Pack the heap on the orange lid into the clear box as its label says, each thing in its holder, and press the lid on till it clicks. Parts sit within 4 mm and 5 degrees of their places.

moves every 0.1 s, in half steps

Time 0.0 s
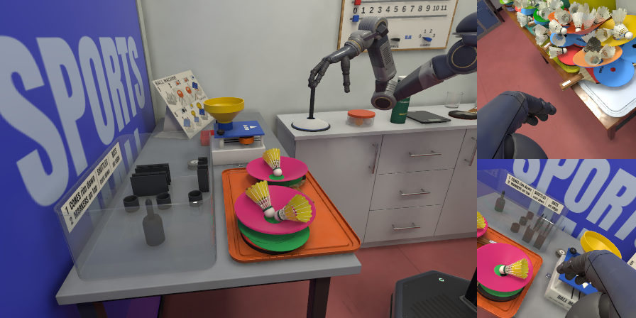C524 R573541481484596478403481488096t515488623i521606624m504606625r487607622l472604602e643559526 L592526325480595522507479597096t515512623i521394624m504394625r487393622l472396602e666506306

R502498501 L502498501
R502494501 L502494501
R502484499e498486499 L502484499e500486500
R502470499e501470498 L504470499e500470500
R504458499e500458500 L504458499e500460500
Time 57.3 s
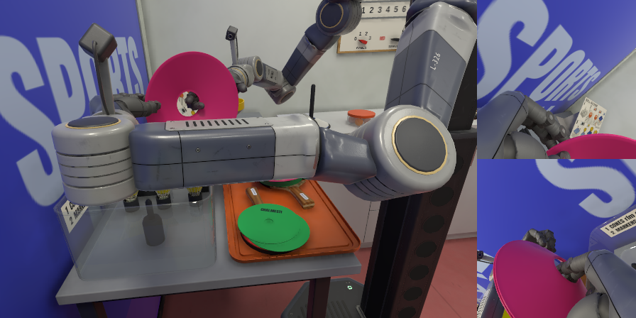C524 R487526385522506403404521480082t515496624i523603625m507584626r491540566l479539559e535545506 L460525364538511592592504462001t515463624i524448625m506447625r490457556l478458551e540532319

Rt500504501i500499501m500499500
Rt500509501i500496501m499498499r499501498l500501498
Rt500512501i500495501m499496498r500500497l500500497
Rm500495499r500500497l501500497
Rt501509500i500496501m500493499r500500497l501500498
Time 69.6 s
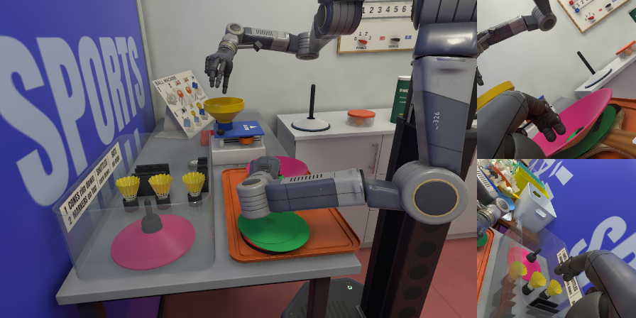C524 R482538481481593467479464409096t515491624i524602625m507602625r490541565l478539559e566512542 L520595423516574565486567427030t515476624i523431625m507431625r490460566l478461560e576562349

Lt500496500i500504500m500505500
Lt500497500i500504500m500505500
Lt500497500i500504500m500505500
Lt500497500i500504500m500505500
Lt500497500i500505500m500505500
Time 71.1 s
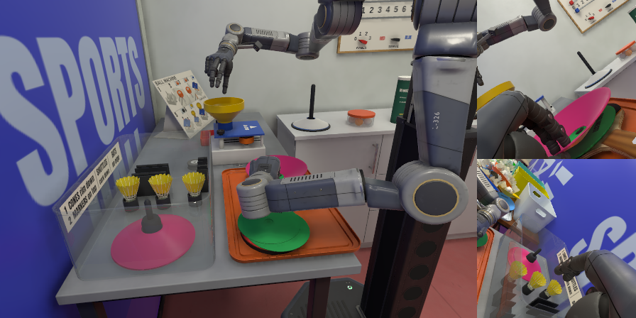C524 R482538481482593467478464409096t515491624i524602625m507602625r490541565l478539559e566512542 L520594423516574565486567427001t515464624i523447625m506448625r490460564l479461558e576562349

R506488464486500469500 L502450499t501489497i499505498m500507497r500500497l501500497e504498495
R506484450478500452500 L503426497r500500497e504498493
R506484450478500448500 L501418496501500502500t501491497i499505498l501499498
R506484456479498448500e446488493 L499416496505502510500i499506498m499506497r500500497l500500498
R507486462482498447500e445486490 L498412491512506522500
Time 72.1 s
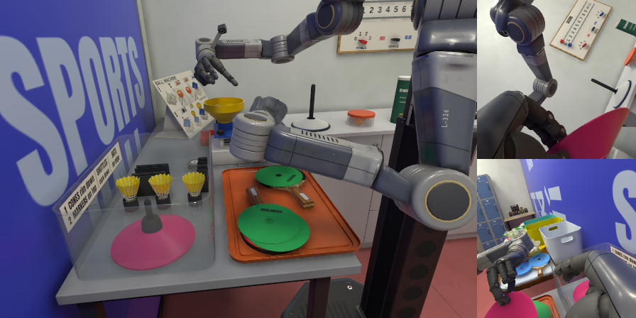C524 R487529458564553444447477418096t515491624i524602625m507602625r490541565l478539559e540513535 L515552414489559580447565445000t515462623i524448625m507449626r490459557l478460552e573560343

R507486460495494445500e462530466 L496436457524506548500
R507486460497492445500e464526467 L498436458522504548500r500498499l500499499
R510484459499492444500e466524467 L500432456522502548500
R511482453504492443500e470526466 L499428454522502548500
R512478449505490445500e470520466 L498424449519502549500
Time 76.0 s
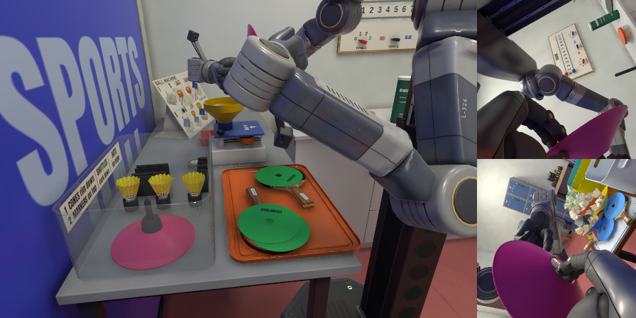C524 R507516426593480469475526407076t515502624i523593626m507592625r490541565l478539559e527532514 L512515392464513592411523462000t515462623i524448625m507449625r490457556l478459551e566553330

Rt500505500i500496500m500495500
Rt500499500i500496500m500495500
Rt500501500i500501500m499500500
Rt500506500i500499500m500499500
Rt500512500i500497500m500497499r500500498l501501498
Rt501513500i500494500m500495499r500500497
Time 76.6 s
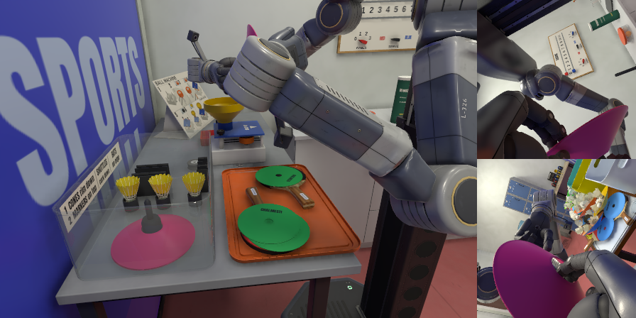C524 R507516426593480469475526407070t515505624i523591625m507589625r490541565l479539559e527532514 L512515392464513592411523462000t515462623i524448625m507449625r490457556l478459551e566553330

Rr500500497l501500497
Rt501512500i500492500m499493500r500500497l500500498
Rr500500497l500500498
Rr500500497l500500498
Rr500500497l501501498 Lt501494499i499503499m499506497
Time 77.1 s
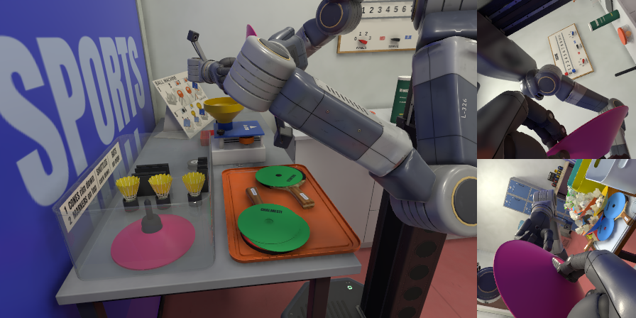C524 R507516426593480469475526407066t515507624i523589625m506586625r490541560l479540554e527532514 L512515392464513592411523462000t516462623i524448625m507449625r490457556l478459551e566553330

Lt500498500i500501500m499502499
Rr500501497l500501498 Lt500501500i500499500m500499500
Lt500502500i500498500m500498500
Lt500503500i500497500m500497500
Rt500511500r499501499l500501499 Lt500504500i500496500m500496500
Lt500512500i500487500m500485499r500501502l501502502
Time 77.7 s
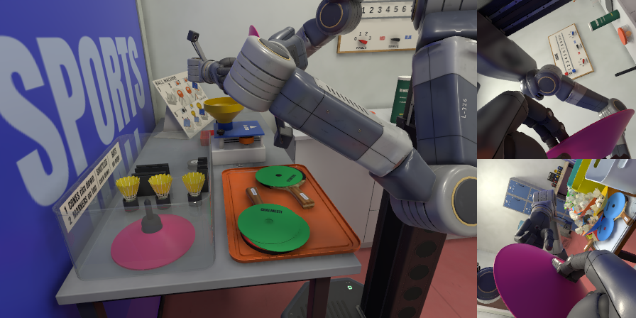C524 R507516426593480469475526407063t515509624i523588625m506584625r490542556l478541552e527532514 L512515392464513592410524462008t515467623i524443625m507444625r490457556l478459551e566553330

Lt500510501i500487501m500485500r500502506l501502505
Lt500506500i500490500r500501504l500501504
Lt500502500i500496500r500501503l500500503
Lt500501500r500500502
Ll501500502
L503500497r500500502
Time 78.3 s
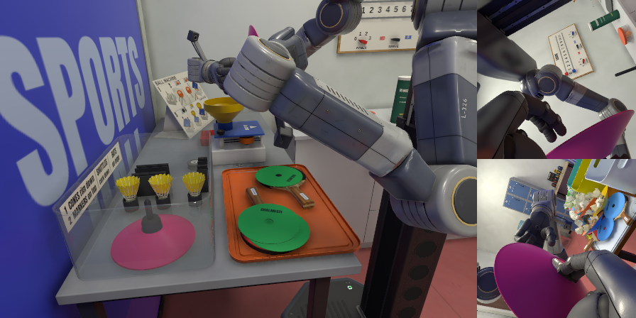C524 R507516426593480469475526407061t515510624i523588625m506584625r490542556l478542551e527532514 L512515392464513592410524462030t515476624i524431625m507430625r490459562l478460556e566553330

L509496476499500498500r500500502l500500502
L518492451495498495500r500500502l500500502
L521502448490492485500r500500502
R500500500501500502500 L518516457482488474500
R471514506509504519500t501511499i500491500m500494499r500501499 L501524454475484464500l501500501e519484470
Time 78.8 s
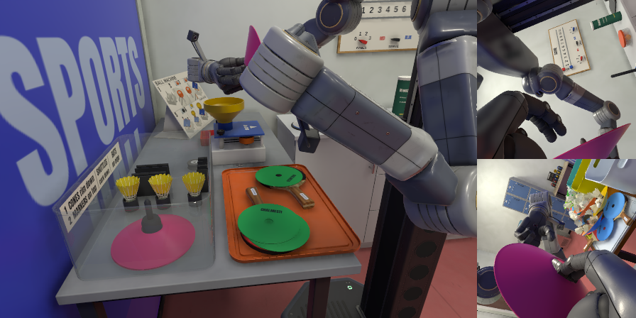C524 R506516426593480469475527407059t515511624i523587625m506583625r490542556l478542551e527532514 L516516381462525589416531455030t515476624i524431625m507430625r490459565l478461559e571553328

R436532513517508536500 L481528444470478458500r500501501e509472455
R425536514520510545500 L470528444470476458500e503468453
R430532511521510550500 L471524448470474460500
R440530508521510550500 L476518452470472460500
R447528504521512550500m500498500 L480516455471468463500
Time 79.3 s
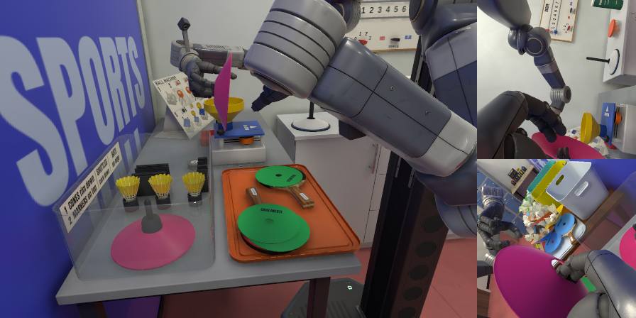C524 R487527429589525462455528415056t515512624i523585625m506581624r490543556l478542551e518520514 L508525365461563567445543428030t515476624i524431625m507430625r490460566l479461560e573544316

R450530500521512550500e487464509 L481516457473464463500
R450532494519512549500e490468507 L479518459477462464500
R451532484519514549500 L477520458482458468500
R453534474519514549500 L476520454486456469500e518480482
R459536463519514549500 L476520452492454471500e519484485
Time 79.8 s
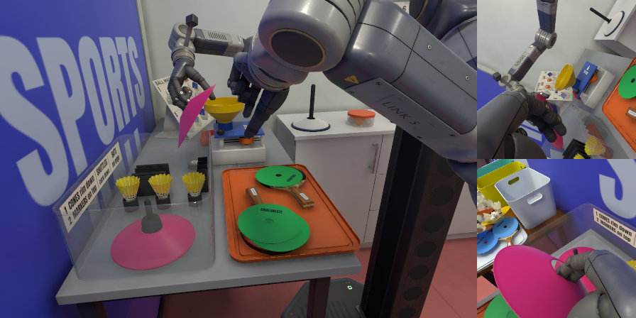C524 R472538425561569461434517427055t515513624i523585625m507581624r490543556l478542551e515513515 L502531352467586538491538408030t515476624i524431625m507430625r490460566l479461560e576538309

R462538452519514549500 L475520449498450472500e519492491
R469540433519516549500 L473524442504450472500e516496496
R478540419519516549500 L470526437506454473500
R485538406516514546500 L481518457505470483500
R491536402514514539500 L496506486502490494500
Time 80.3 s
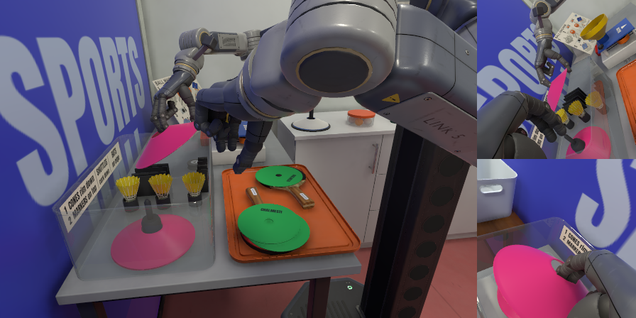C524 R461550407518594471422496437054t515513624i523584625m507580624r490543556l478542551e508508508 L495538337477593529538536415030t515476624i524431625m507430625r490460566l479461560e580536308

R493542407512512532500
R494552419509510526500
R497564445504506514500e487530438
R499570468500502506500e499534460 L501498502
R499572487499502502500e507540475
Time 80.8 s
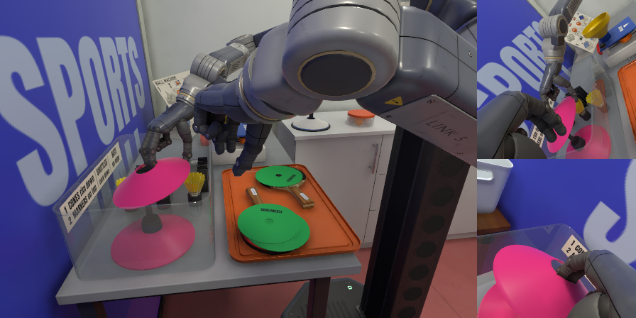C524 R458566388497597478420485442054t515513624i523584625m507580624r490543556l478542551e502513491 L495538336477593529538536415030t515476624i524431625m507430625r490460566l479461560e580536308

R503566497e509538484
R504542501
hold
R501500502
hold
hold
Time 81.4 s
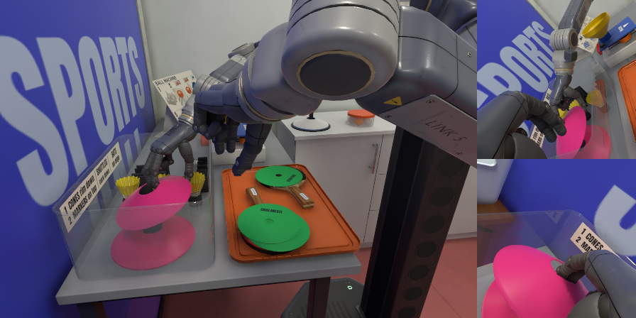C524 R458575387497597478420485442054t515514624i523584625m507580624r490543556l478542551e504518489 L495538336477593529538536415030t515476624i524431625m507430625r490460566l479461560e580536308

hold
L501498504
R501496504 L500498506
hold
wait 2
R504518501
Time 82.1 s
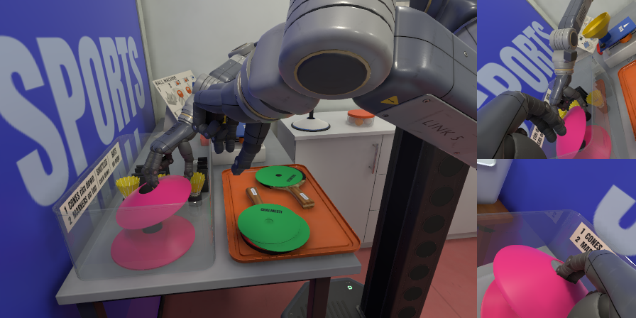C524 R458575387497597478420485442054t515514624i523584625m507580624r490543556l478542551e504518489 L495538337477593529538536415030t515476624i524431625m507430625r490460566l479461560e579536308

R504536501
R504540501
R500536500
R500534500e501508488
R499532502e501508488
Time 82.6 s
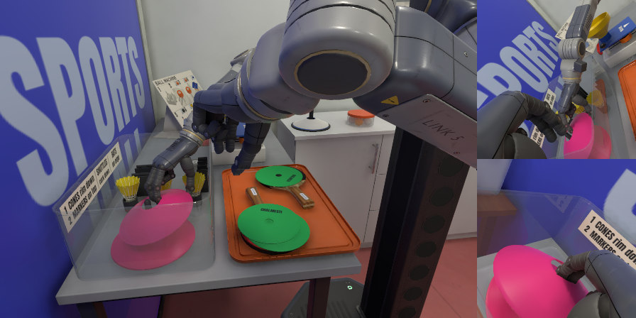C524 R458586387498597478420485442054t515514624i523584625m507580624r490543556l478542551e506523487 L495538337477593529538536415030t515476624i524431625m507430625r490460566l479461560e579536308

R501518502
R504504501500500500500
hold
hold
R501498502t500504500i500497500m500499500 L519532537497508495500t500509500i500490500m499491500
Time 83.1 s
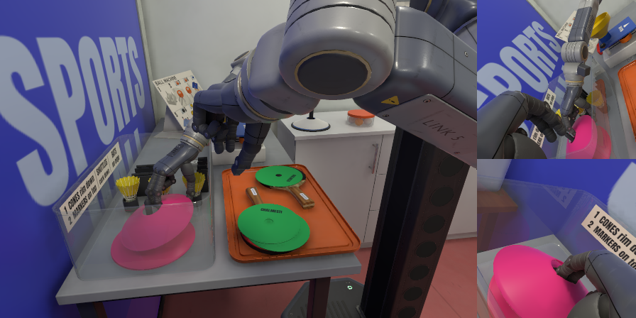C524 R458588387498598478420485442054t515514624i523584625m507580624r490543556l478542551e506524486 L495539337477593529538536415031t515476624i524431625m507430625r490460566l479461560e579536308

Rt500499500i500499500m500499500 L533564568495518490500t500514500i500486500m499486500
Rt500499500i500502500m500502500 L536572579494524486500e502524523
Rt500498500i500503500m500503500 L536572579492530483500e492514514
R503500503t500497500i500504500m500505500 L536574579490538483500e476510510
R507500504t500491500i500507500m500508500r500499502l500499501 L536572579490542483500e464508508
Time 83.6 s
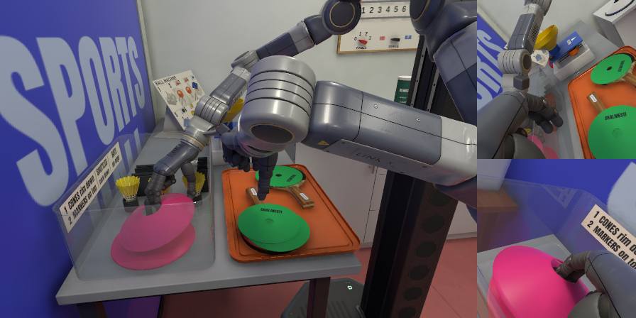C524 R458588387497598478420485442062t515509624i523589625m507585625r490543556l478542551e506524486 L505560359499597525516525404058t515490624i524417625m506417625r490460566l479461560e578542314

R507500506t500486500i500512500m500513500r501497503l500500503 L536570579489546488500e460506509
R507500506i500509500r500498506l500499504 L537570581487548494500e459506513
R509498505i500502500m500506500r500499504 L538570584486548504500e462508516
R509492505l501497504 L537568588484548512500
R505464504r500500502l501498503 L534558591482542518500
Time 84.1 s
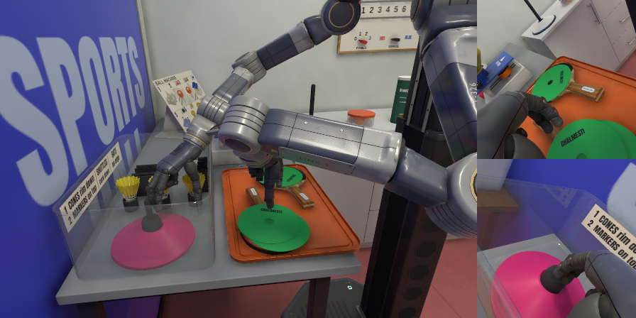C524 R460587388498598478420485442085t515496624i523597625m507596625r490540562l478539557e507525488 L515580381506599508471510405058t515490624i524417625m506417625r490460566l479461560e568545318

R501432504r500500502l501499503 L528552591486534521500
R503418505r500500502e484456514 L517556571492520514500
R505416510r500500502e482450518 L508556544496508505500
R508420531504496495500r500500502l500500501e487442532 L503536518
R509426555506492487500r500500502
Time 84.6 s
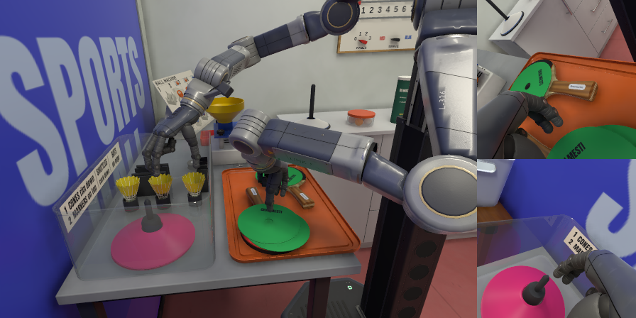C524 R460565393500598480420488441085t515496624i523597625m507596625r490540565l479539559e503513494 L518592395499600502458501409058t515490624i524417625m506416625r490460566l479461560e563549324

R512440581506486481500
R517456601507480477500
R518466611503472474500
R518468611499466475500
R520468612492464483500
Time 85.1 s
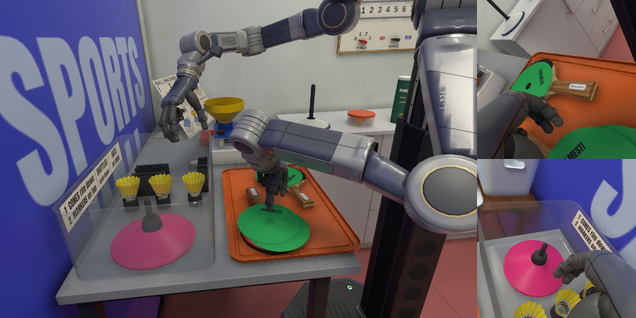C524 R465554422525596485436505423085t515496624i523597625m507596625r490540566l478539560e511505513 L518592395499600502458502409058t515490624i524417625m506416625r490460566l479461560e563549324

R522468610486464492500
R524468613482468503500e566530559
R525468615479474515500e579530560
R528468614480478527500e592538556
R530468613481482536500e603544546
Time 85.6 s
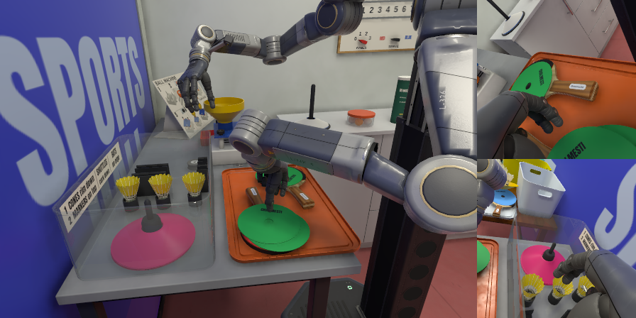C524 R472545452516595475459483410085t515496624i523597625m507596625r490540566l478539560e532514530 L518592395499600502458502409058t515490624i524417625m506416625r490460566l479461560e563549324

R532470613486486542500e608540537
R535472612489488545500e607538526 L502500501
R543474606494492542500e604536515
R548476595496494536500e595530504
R532486557498496522500
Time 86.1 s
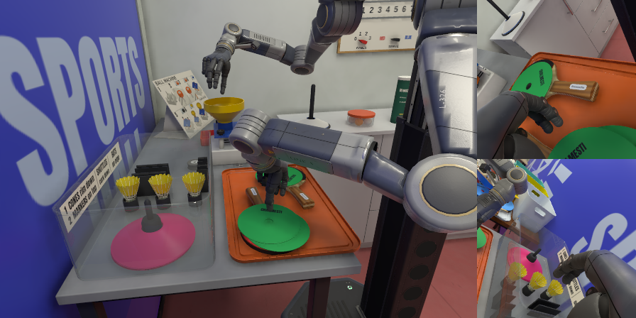C524 R481537480482593467478463410085t515496624i523597625m507596625r490540566l478539560e561524537 L518592395499600502458501409058t515490624i524417625m506416625r490460566l479461560e563549324

R512496518
R500502500
hold
hold
hold
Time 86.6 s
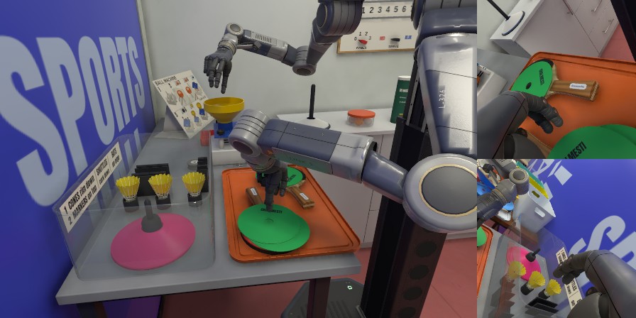C524 R481538481482593467478463409085t515496624i523597625m507596625r490540566l478539560e564525536 L517592395499600502458502409058t515490624i524417625m506416625r490460566l479461560e563549324

R505498497 L505498497
L504500495
hold
hold
L502498499
hold
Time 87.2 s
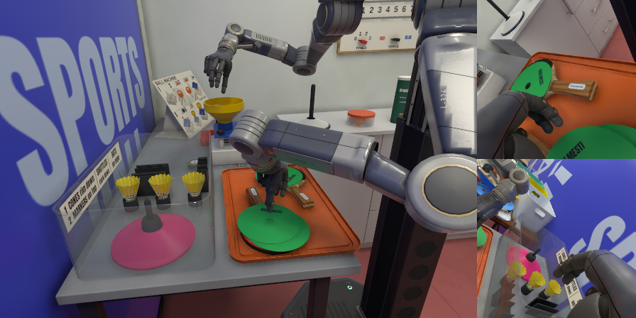C524 R481538481482593467478463409085t515496624i523597625m507596625r490540566l478539560e564525536 L518592394499600502458502409058t515490624i524417625m506416625r490460566l479461560e564549324

L502504499
L502516499
L502522499
L501524498502500501500
L501522498
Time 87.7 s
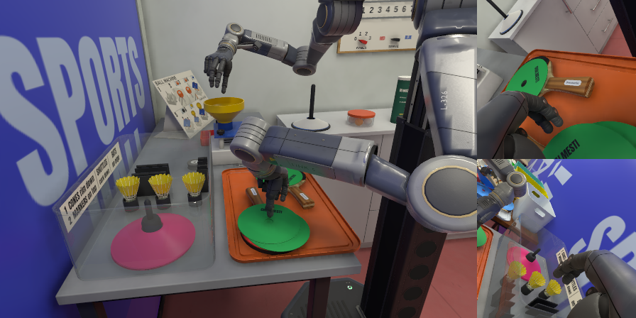C524 R481538481482593467478463410085t515496624i523597625m507596625r490540566l478539560e564525536 L518596394499600503458502409058t515490624i524417625m506416625r490460566l479461560e565549325

L501518498
L502512499
L502504501
hold
Li500499500
Lt499499501m501500500
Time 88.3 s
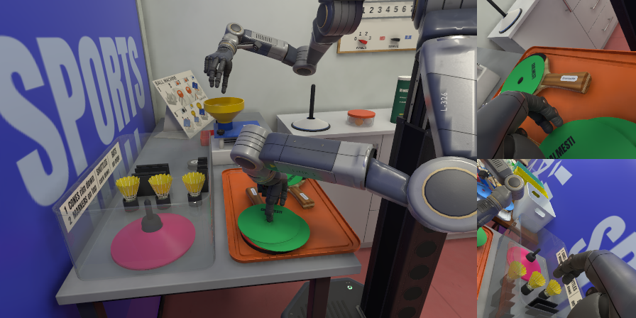C524 R481538481482593467478463409085t515496624i523597625m507596625r490540566l478539560e564525536 L518599394499600503458502409058t515490624i524417625m506417625r490460566l479461560e565550326

Li500505500
Lt500498500i500501500
Lt500493500i499502500m500502500r500500499l500500499
Lt500491499i499503500m499504499r500500497l500500497
hold
Lt500491499i500504500r500500497l500500497
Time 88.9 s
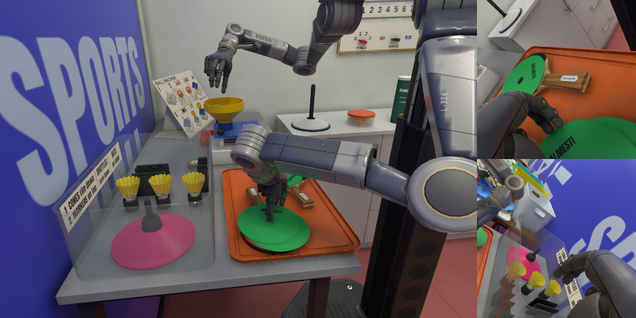C524 R481538481482593467478463409085t515496624i523597625m507596625r490540566l479539560e564525536 L518599394499600503458502409054t515487624i524419625m506418625r490460564l479461557e565550326

Lt500491500i500505500m500505500r500500497
Lt501490499i500506500m500505500l501499498
Lt501489499m500506500r500500497l501499498
L502500499l501499498
L502494499r500499497l500500498
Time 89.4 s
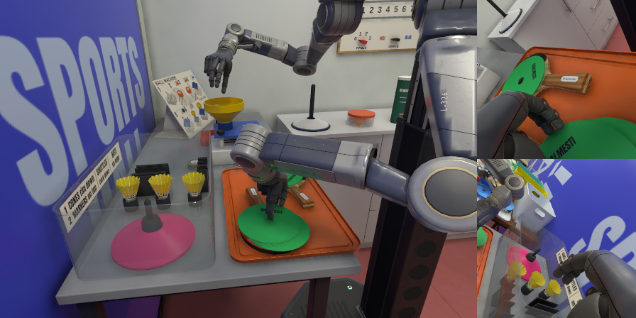C524 R481538481482593467478463409085t515496624i523597625m507596625r490540566l478539560e564525536 L518599394499600503458502409049t515484624i524422625m506419625r490460559l479460554e565550325

L502488499i499504499l500500498
L501468498
L501442498
L498424499499498502500r500499499l500499499e476482483
L492418500498496506500e470478481
